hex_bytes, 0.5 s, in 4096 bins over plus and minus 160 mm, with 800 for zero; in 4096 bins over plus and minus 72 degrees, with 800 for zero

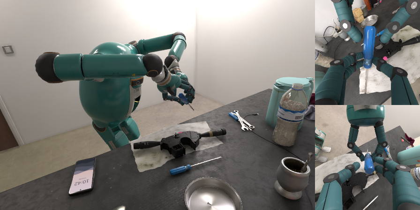R 73 289 691, 43 71 56, 88 -45 -11, 34, tips 0 -26 145, 12 25 147, -12 25 147. L 100 329 726, 19 57 -80, -90 43 9, 17, tips 0 19 145, 12 -15 146, -12 -15 146. Camera 493, -3 42 90, 100 8 0

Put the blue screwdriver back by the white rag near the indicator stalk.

7288165418317A482FBB080080080080080080080080080081187A8187C57D083FFCD800800800800800800800800800
